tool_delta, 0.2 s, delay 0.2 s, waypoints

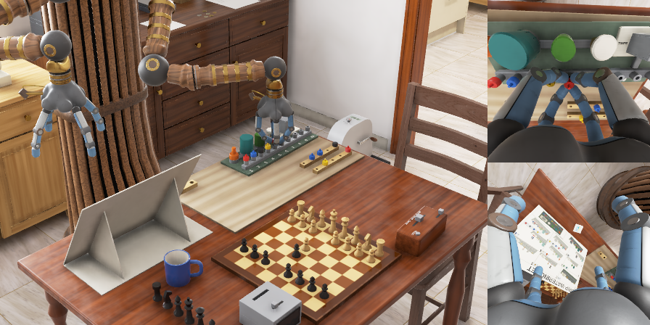R -509 953 1826, 0 100 0, 70 0 72, 195, tips 0 -110 179, 109 0 179, 0 109 179, -109 0 179. L 107 1217 2312, 2 100 2, -4 -2 100, 15, tips 0 18 176, 17 3 175, -3 -16 176, -17 -3 176. Base. Camera 2042, 0 49 87, 100 1 0

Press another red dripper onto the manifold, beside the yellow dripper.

R500500500500500500500t500500500i500500500m500500500r500500500 L501500509501501500485t500491495i487496492m501513492r514502492 B500500500
